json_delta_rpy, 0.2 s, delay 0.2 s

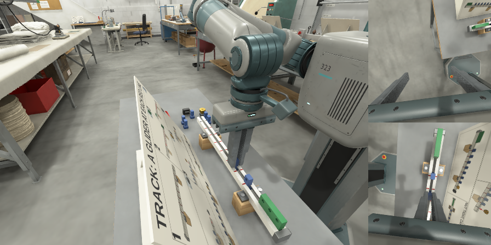R 492 95 82, -1 -1 -100, 100 5 -1, 11. L 348 493 239, 0 0 -100, 0 -100 0, 128. Base. Camera 686 381 416, -18 -82 -55, -97 23 -3

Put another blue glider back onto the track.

{"right": {"position": {"x": 0.3, "y": -0.1, "z": 0.0}, "grip": 0.00}, "left": {"position": {"x": -0.2, "y": -0.4, "z": 0.3}}}
